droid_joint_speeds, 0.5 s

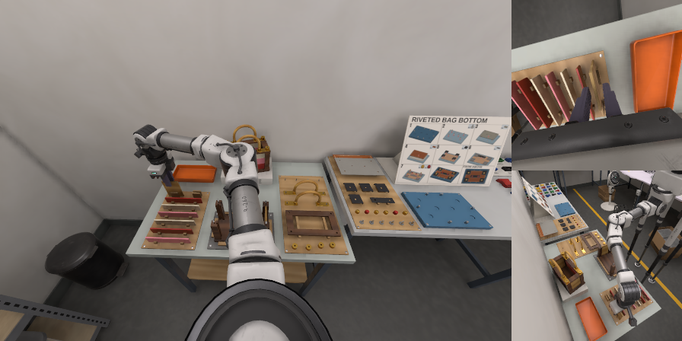R joints -4 91 -95 67 -87 85 -20, 749 388 101, 0 1 -100, 100 1 0, 22. Torso joints 674. Base. Camera 252 3 663, 72 3 -70, 4 -100 0

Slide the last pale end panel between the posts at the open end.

[0.00, -0.03, -0.02, -0.01, -0.02, -0.03, 0.00, 1.00, 0.000, 0.000, 0.000, 0.000]
